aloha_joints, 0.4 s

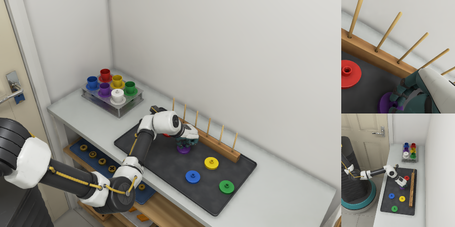R joints 13 36 80 10 -66 44, 475 -550 881, 0 -1 -100, 71 -71 1, 7, tips 15 35 124, 24 58 125, 7 58 125, -10 40 64, -21 39 57. Torso joints 416. Base. Camera -370 -571 1815, 74 7 -67, 14 -99 5
[0.218, 0.635, 1.396, 0.182, -1.146, 0.763, 0.07, 0.015, 0.035, 0.124, 0.024, 0.058, 0.125, 0.007, 0.058, 0.125, -0.010, 0.040, 0.064, -0.021, 0.039, 0.057, 0.416, 0.000, 0.000, 0.000]

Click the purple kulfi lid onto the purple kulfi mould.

[0.218, 0.638, 1.403, 0.184, -1.152, 0.764, 0.00, 0.016, 0.045, 0.121, 0.023, 0.053, 0.124, 0.006, 0.053, 0.123, -0.010, 0.040, 0.059, -0.020, 0.040, 0.054, 0.416, 0.000, 0.000, 0.000]
